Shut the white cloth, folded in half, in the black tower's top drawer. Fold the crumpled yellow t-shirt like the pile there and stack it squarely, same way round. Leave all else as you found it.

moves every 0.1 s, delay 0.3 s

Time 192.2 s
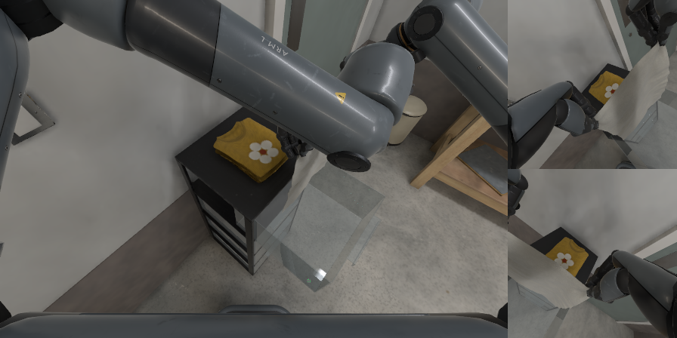C555 R559591367506600494424509564000t513543624i524548624m506552626r487548621e615569281 L526590328505600493555491417000t514460624i524452624m506451626r487452621e452512307 E500555

R499524501e500522499 L499525500e500522501
R500521500e500521500 L499521500e499521500
R500521500e500521500 L499521500e499521500
R500520500e500521500 L499519499e499520500
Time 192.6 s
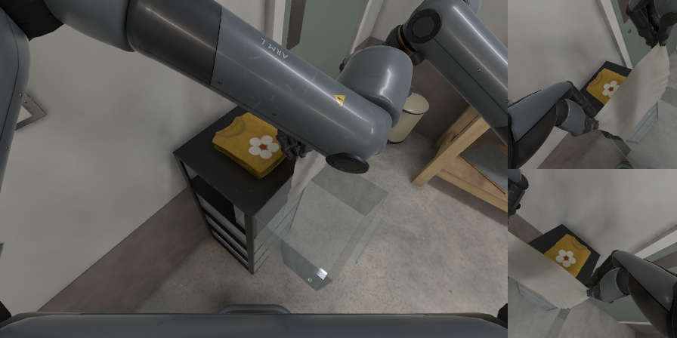C555 R559592367506600494424509564000t513543624i524548624m506552626r487548621e615570280 L526592328504600493555491417000t514460624i524452624m506451626r487452621e452513307 E500555

R500519500e500520500 L499519500e499520500
R500520500e500520500 L499520500e499520500
R500520500e500520500 L500520500e499520500
R500520500e500520500 L500520500e499520500
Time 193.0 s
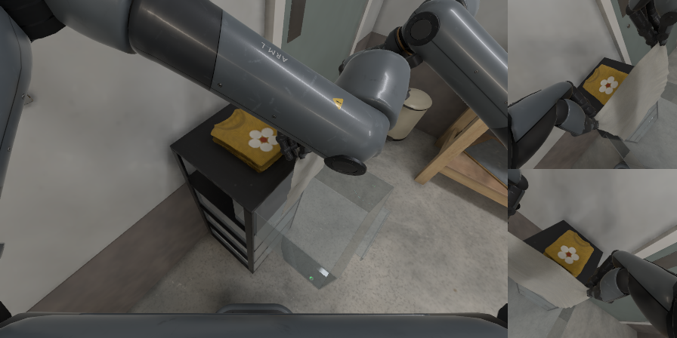C555 R559592367506600494424509564000t513543624i524548624m506552626r487548621e615570280 L526592328505600493555491417000t514460624i524452624m506451626r487452621e452513308 E500555

R500519500e500520501 L499519500e499519500
R500519500e500520501 L499519500e499519500
R500519500e500520500 L499519500e499520500
R500519500e500520500 L499519500e499520500
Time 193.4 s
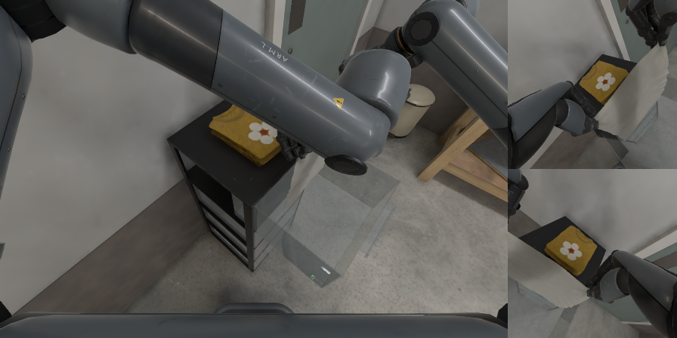C555 R559592367506600494424509564000t513543624i524548624m506552626r487548621e615570280 L526592328505600493555491417000t514460624i524452624m506451626r487452621e452513308 E500555

R500518501e500519501 L499518500e499519499
R500513501e500518502 L500514500e498517498
R500507500e500511501 L500507499e498510499
hold
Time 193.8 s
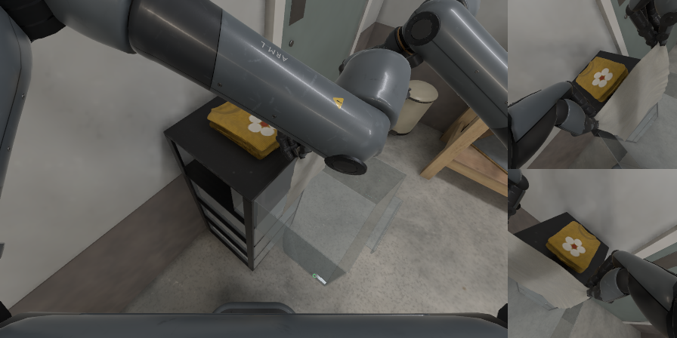C555 R559592367506600494424509564000t513543624i524548624m506552626r487548621e615570280 L526592328504600493555491417000t514460624i524452624m506451626r487452621e452512307 E500555

hold
hold
hold
hold
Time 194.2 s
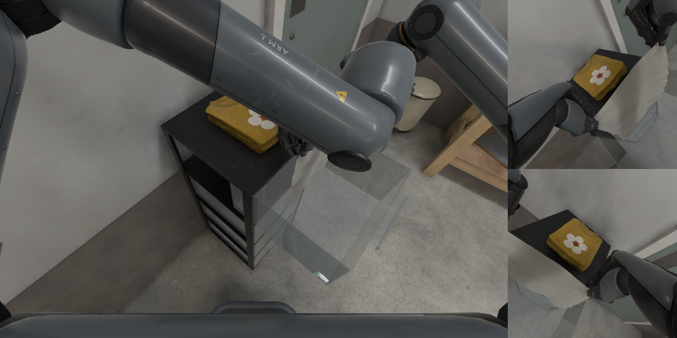C555 R559590367506600494424509564000t513543624i524548624m506552626r487548621e615568281 L527590328505600493555491417000t514460624i524452624m506451626r487452621e452511307 E500555

R500503501 L499503501
R500505501 L498506501
R499509501500500499500 L498509501499500499500
R499512501499500498500 L498511501
